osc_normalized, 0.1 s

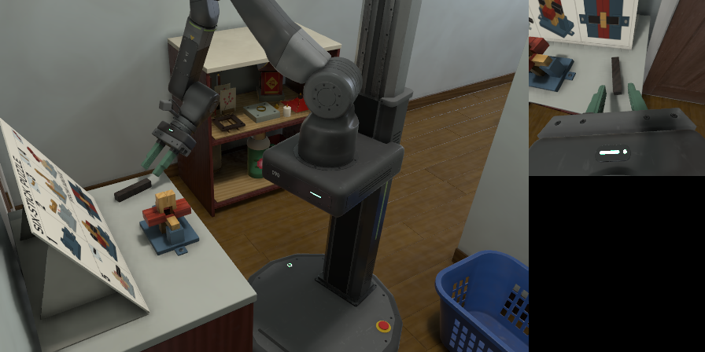R 372 -324 49, 80 0 -60, 0 -100 0, 40. Camera 960 600 738, -62 -56 -55, -68 73 3

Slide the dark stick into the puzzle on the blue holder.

[0.025, -0.002, -0.034, 0.000, 0.000, 0.000, 0.28]
